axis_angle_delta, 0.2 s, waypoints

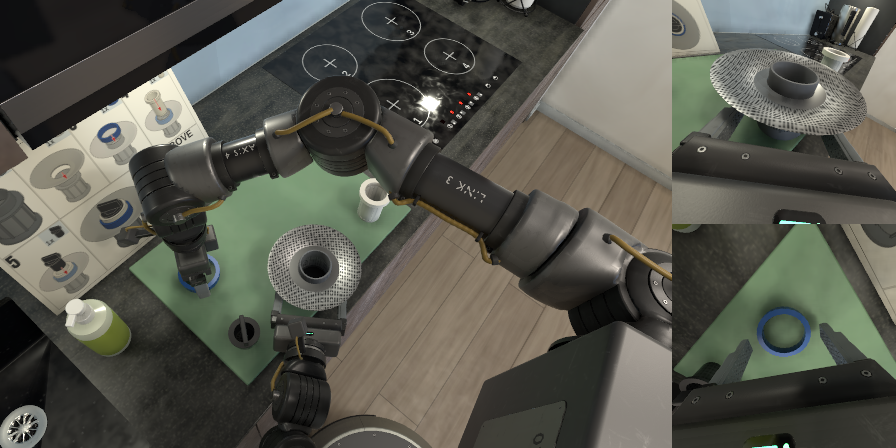R 620 -141 954, 0 0 -100, 79 -62 0, 95. L 421 -222 954, 44 -86 -26, -89 -46 0, 100. Camera 305 58 1722, 17 -48 -86, -85 -52 12

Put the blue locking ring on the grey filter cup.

right position: 0.0 0.1 -1.3; rotation: 0.10 -0.99 -0.13 0.1
left position: 0.8 -1.6 -0.5; rotation: 0.69 0.51 0.51 0.1
